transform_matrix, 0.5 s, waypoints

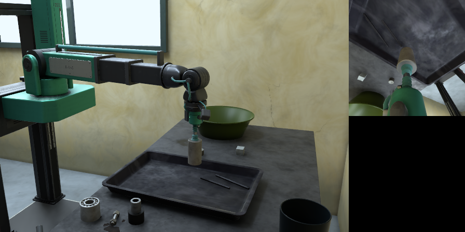R 736 -169 143, 0 0 -100, -66 -75 0, 0. Camera 1017 -1131 508, -33 90 -28, 94 34 0
matrix: 0.750 -0.661 -0.001 0.736 -0.661 -0.750 0.003 -0.169 -0.003 -0.001 -1.000 0.143; gripper: 0.000

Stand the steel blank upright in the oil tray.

matrix: 0.703 -0.711 -0.001 0.723 -0.711 -0.703 0.004 -0.223 -0.004 -0.002 -1.000 0.092
